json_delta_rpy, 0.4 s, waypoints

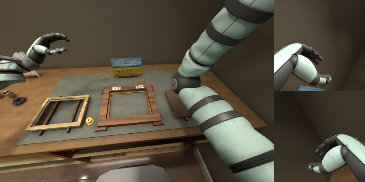R 531 -291 519, 97 15 -19, 17 -98 8, 26, tips 13 20 105, 18 59 105, 3 59 105. L 551 214 328, 6 -100 3, -93 -7 -37, 39, tips 13 -14 104, 18 -66 105, 4 -65 105. Base. Camera 182 -13 464, 66 -7 -75, -9 -100 1

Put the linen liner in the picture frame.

{"right": {"position": {"x": -0.5, "y": 8.2, "z": 2.1}, "rotation": {"roll": -0.3, "pitch": 0.0, "yaw": 0.0}, "thumb": {"thumb_x": 0.1, "thumb_y": -0.3, "thumb_z": 0.1}, "index": {"index_x": 0.0, "index_y": 0.1, "index_z": 0.0}, "middle": {"middle_x": 0.0, "middle_y": 0.2, "middle_z": 0.1}}, "left": {"position": {"x": -0.4, "y": 7.1, "z": -1.1}, "rotation": {"roll": -0.3, "pitch": 0.0, "yaw": 0.0}, "thumb": {"thumb_x": 0.1, "thumb_y": 0.4, "thumb_z": 0.0}, "index": {"index_x": 0.0, "index_y": -0.3, "index_z": 0.0}, "middle": {"middle_x": 0.0, "middle_y": -0.4, "middle_z": 0.1}}, "base": {"forward": 0.7, "left": -0.9, "turn_left": 0.1}}
